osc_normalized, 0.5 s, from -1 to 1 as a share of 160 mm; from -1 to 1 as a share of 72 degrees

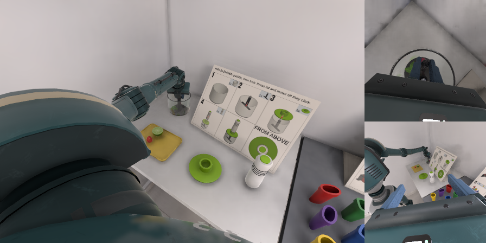R 356 -289 429, 18 94 -30, 98 -17 6, 110. L 588 634 69, 39 34 -85, 66 -76 0, 20. Base. Head 48 43. Camera 85 62 582, 49 54 -68, 74 -67 0

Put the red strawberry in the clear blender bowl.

[0.000, 0.000, 0.000, 0.000, 0.000, 0.000, -1.00, 0.000, -0.002, -0.036, -0.002, -0.001, -0.001, 0.36, 0.000, 0.000, 0.000, 0.000, 0.000]
